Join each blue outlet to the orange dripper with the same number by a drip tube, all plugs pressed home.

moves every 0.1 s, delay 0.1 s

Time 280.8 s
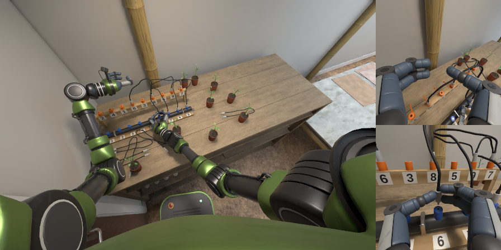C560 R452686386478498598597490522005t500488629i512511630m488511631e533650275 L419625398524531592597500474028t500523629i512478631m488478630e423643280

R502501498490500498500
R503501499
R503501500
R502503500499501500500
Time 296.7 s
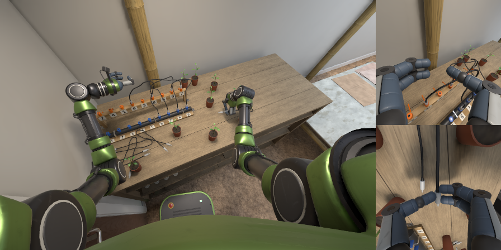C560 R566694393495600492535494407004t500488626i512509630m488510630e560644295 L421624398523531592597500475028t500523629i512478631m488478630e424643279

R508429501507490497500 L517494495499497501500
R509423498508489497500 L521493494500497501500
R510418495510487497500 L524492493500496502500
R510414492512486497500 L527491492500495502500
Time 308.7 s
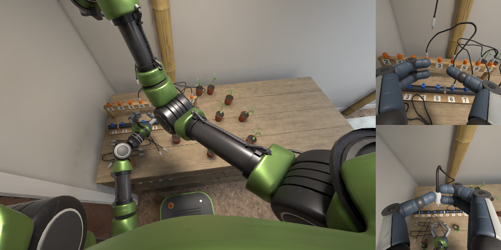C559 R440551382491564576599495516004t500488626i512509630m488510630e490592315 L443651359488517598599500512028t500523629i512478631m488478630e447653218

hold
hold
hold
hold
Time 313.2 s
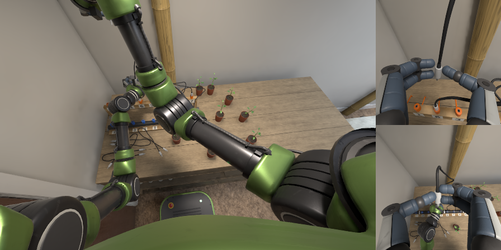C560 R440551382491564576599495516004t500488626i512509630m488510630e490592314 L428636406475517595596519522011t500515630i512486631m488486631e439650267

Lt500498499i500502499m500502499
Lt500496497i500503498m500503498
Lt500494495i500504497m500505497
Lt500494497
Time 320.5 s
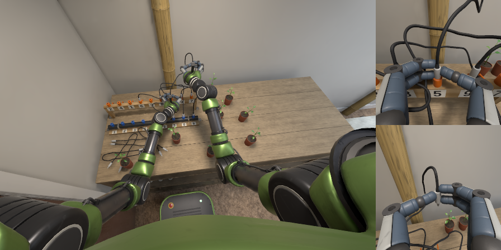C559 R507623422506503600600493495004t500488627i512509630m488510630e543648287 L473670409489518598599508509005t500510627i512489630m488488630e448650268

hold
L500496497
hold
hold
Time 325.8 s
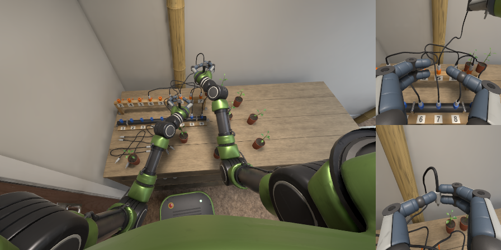C560 R524624421511504599599493489004t500488627i512509630m488510630e547650283 L490648382495517598600507503027t500522630i512479631m488478631e446655247

R542499496500505500500 L536499501500505500500 B499510519
R543499496500505500500 L538499501500505500500 B499511520
R547500495500505500500 L541499501500505500500 B499511521
R548499494500506500500 L542499501500505499500 B499512522
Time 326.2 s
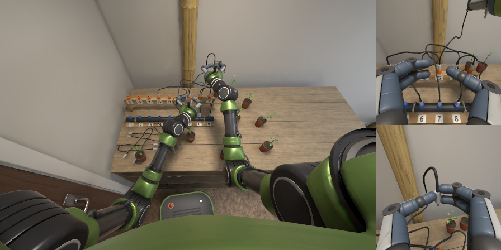C560 R538624420517504599598494484004t500488627i512509630m488510630e551650281 L503648383501517599600508498027t500522630i512479631m488478631e449654252

R550499493500506499500 L543499499500506500500 B499512523
R551498492500506500500 L544499498500506500500 B499513523
R551499490500506500500 L545499498500506500500 B499513524
R552499489500506500500 L546499497500506500500 B499513524
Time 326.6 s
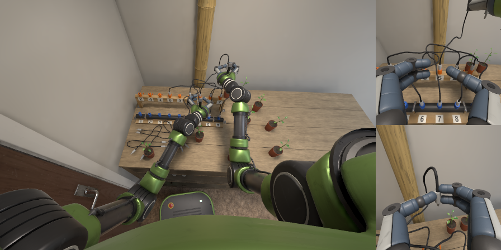C560 R556624418523504597597493477004t500488627i512509630m488510630e554651279 L518648384507517598599507491027t500522630i512479631m488478631e454653257

R553499488500506500500 L547499496500506500500 B499513524
R554499487500506500500 L547499495500506500500 B499513524
R554499486500507500500 L547499494500506499500 B499514525
R553499485501507500500 L547499493500507499500 B499514525
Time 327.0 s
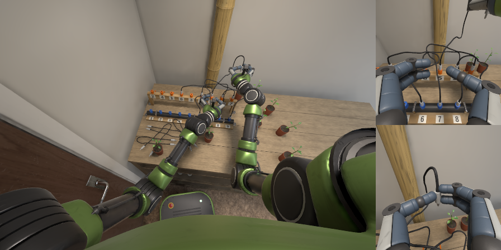C560 R575624414530504595595494471004t500488627i512509630m488510630e558651277 L535648383514517598599508485027t500522630i512479631m488478631e460650262

R552498485501507499500 L546499492500507500500 B499513525
R550498484500506499500 L544499492500506500500 B499513524
R550499483500506500500 L545498491500506500500 B499513524
R549499482500506500500 L544499491500506500500 B499513523
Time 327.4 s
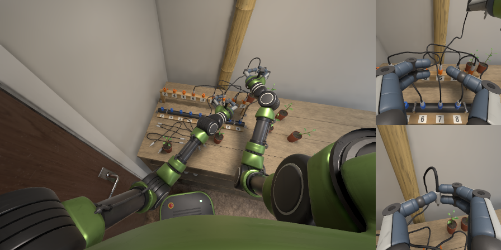C560 R595624409537503593593493463004t500488627i512509630m488510630e561652275 L552648381521517596597507477027t500522630i512479631m488478631e467647266

R547499482500506500500 L542499490500506500500 B499512522
R545498482500506500500 L540499490500506500500 B499511521
R543498482500505500500 L538499489500505500500 B499511521
R541499482500505500500 L536499489500505500500 B499511520
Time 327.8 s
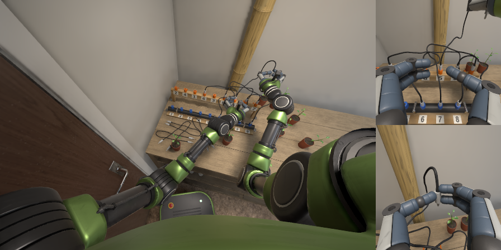C560 R612624403543504590590493457004t500488627i512509630m488510630e564651274 L568648378528517594595507470027t500522630i512479631m488478631e474644269

R538499482500505500500 L534498489500505500500 B499510519
R535499483500505500500 L531498489500505500500 B499509517
R533499484500504500500 L530499489500504500500 B499509516
R530499485500504500500 L528499490500504500500 B499508515
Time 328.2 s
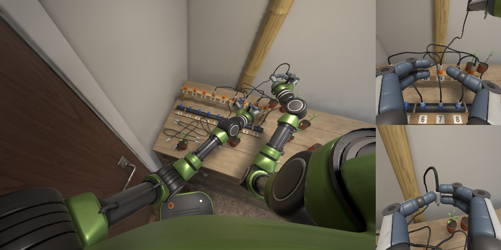C560 R626624397548504587587493452004t500488627i512509630m488510630e568651274 L581648374533517593593507465027t500522630i512479631m488478631e480640271

R526498486500503500500 L524499491500503500500 B500507513
R523498487500503500500 L521498491500503500500 B500506512
R521499488500503500500 L518499492500503500500 B500506510
R517499490 L515498493 B499505509
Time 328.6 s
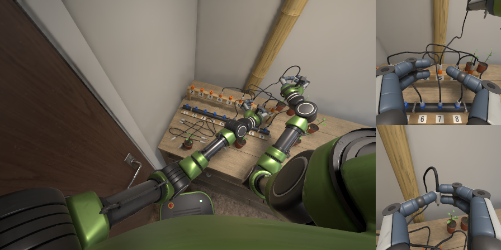C559 R636624393552504585585493448004t500488627i512509630m488510630e570651274 L590648371537517591592508461027t500522630i512479631m488478631e485637273

R513498491501502500500 L512499494500502499500 B500504507
R510498492 L509499494 B500503505
R507499494 L506499496500501500500 B500502503
L503499498
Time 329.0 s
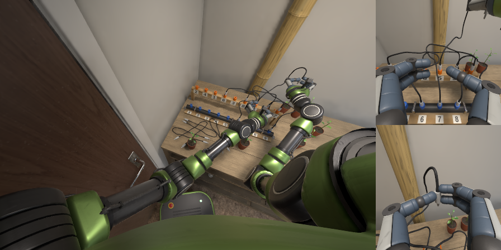C559 R642623390554503584584494446004t500488627i512509630m488510630e571650273 L595648369539517590591507459027t500522630i512479631m488478631e488635273

R501499498
hold
hold
hold
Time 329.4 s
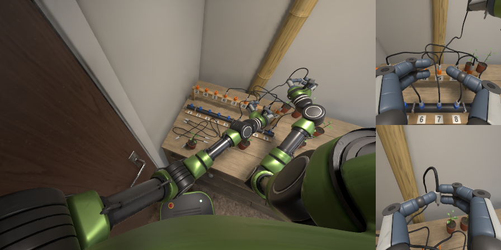C560 R643624389554503584584494446004t500488627i512509630m488510630e572650273 L596648369540517590591507459027t500522630i512479631m488478631e489635273

hold
L499498498
R499498499e502503502 Le501502501
Re503506503 Le501506501
Re504510504 L499498499e501511501
Re505513505 Le501514501
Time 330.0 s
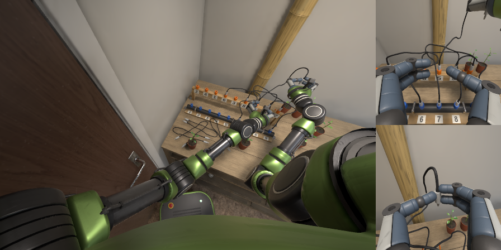C559 R643623389554503584584494446004t500488627i512509630m488510630e572650274 L596647369540517590591507459027t500522630i512479631m488478631e489635273

R499498498e506516506 Le502518501
Re507518507 Le502520502
Re508520508 Le502522502
Re508520509 Le503522502
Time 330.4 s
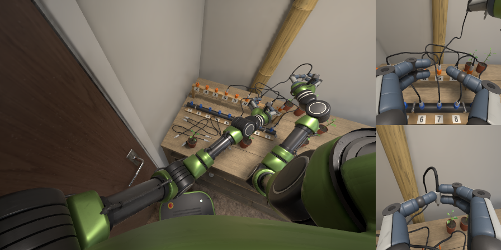C560 R643616389554503584584494446004t500488627i512509630m488510630e574649275 L596641369540517590591507459027t500522630i512479631m488478631e489635273

Re509520509 Le503522502
Re509519510 Le504521503
Re509518509 Le504520503
Re508517509 L499499499e504518503
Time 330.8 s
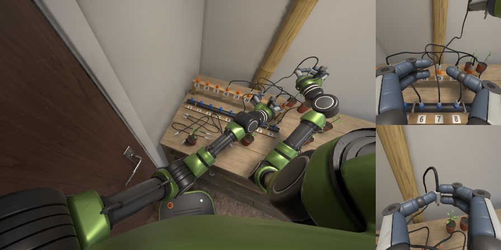C560 R643608389554503584584494446004t500488627i512509630m488510630e576648278 L596632369540517590591507459027t500522630i512479631m488478631e489634274

Re507514508 Le504515503
R499499499e506512507 Le503512502
Re505509505 L499499498
L499500498
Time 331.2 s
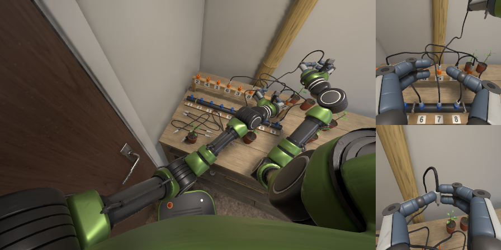C560 R643600389554503584584494446004t500488627i512509630m488510630e579646281 L596625369540517590591507459027t500522630i512479631m488478631e490633275

hold
hold
hold
R490502496501499501500 L491492497499500498500
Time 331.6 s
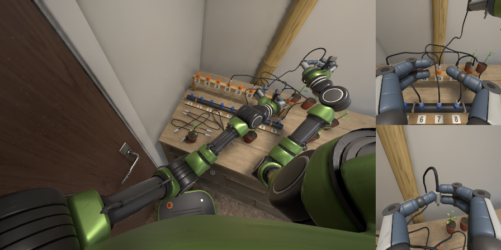C560 R643599389554503584584494446004t500488627i512509630m488510630e579646281 L596623369540517590591507459027t500522630i512479631m488478631e491633275

R480504493502499501500 L482482494498501497500
R466508489504497503500 L469469490497502495500
R454509486505496503500t500508496i500492495 L459460485497502494500
R442513486505495505500 L452455479497502495500
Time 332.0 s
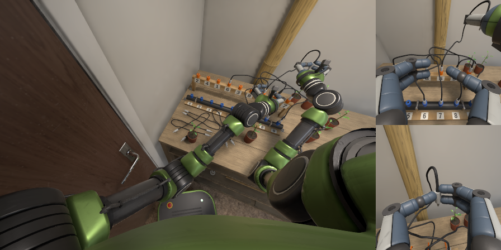C560 R635601387552502585585497448004t500488627i512509630m488510630e575648278 L589616367542518589590502457027t500522630i512479631m488478631e487635274

R434515487504494505500 L450453474498502496500
R430518490503494506500 L453456473500502498500
R429521493501494505500 L457460473501501500500
R428525497499495504500 L463464476502500503500
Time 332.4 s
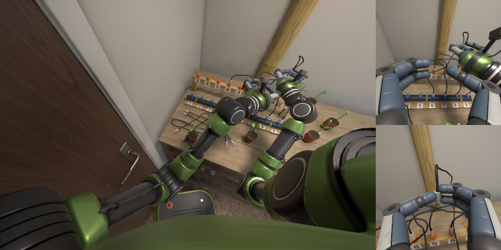C559 R613607383546502589588505454004t500488627i512509630m488510630e563653267 L573601359545518587589498455027t500522630i512479631m488478631e480641271

R429529500498495502500 L468466477503498504500
R431533501497497499500 L472467478503498504500
R434536500496498496500 L475467478503497504500
R440538499496499494500t500507497i500493496m500493496 L477469479502497504500
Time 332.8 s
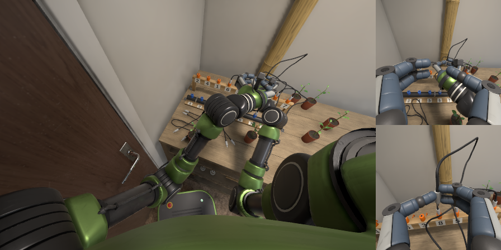C559 R588618384542505590590505457004t500488627i512509630m488510630e553655255 L562589351543517589590503456027t500522630i512479631m488478631e478642270

R448541497497500492500t500504498i500495497m500495497 L479472480
R460547496498500492500t500502500i500497498m500497498 L483478484501498502500
R472554496499500494500t500501501i500498499m500497499 L487484488
R484557497499500496500 L493491492
